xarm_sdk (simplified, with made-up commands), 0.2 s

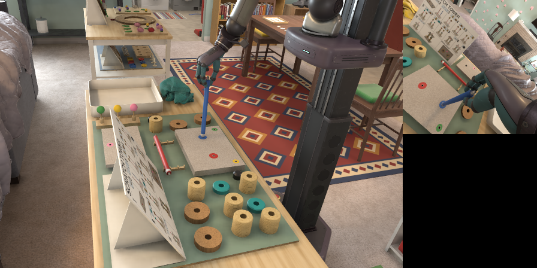R 453 -67 282, 0 1 -100, 98 20 0, 9, tips 15 34 124, 24 59 125, 6 58 125, -10 43 56, -22 42 51. Base. Camera 881 1063 773, -30 -80 -51, -95 31 8
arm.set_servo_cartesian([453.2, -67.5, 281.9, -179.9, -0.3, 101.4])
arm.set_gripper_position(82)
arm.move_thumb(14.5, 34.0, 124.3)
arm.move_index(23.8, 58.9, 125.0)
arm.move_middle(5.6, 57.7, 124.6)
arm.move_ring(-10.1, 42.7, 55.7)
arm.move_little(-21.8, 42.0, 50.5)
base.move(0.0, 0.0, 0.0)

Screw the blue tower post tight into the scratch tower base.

arm.set_servo_cartesian([453.6, -66.8, 282.4, -179.9, 0.3, 64.9])
arm.set_gripper_position(0)
arm.move_thumb(16.5, 47.3, 119.9)
arm.move_index(22.4, 52.8, 122.8)
arm.move_middle(5.5, 53.5, 122.8)
arm.move_ring(-10.3, 42.8, 55.5)
arm.move_little(-21.4, 42.0, 50.5)
